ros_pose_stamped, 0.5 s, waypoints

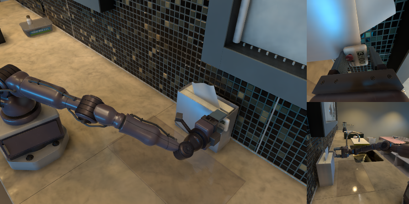R 420 538 173, -16 99 0, -3 0 100, 57. Camera 798 9 772, -63 43 -64, 57 82 0
pose: {position: {x: 0.4200, y: 0.5377, z: 0.1734}, orientation: {x: 0.069, y: -0.704, z: -0.705, w: 0.045}}
gripper: {position: 0.0570}

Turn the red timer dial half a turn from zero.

pose: {position: {x: 0.4178, y: 0.5393, z: 0.1770}, orientation: {x: 0.068, y: -0.700, z: -0.710, w: 0.045}}
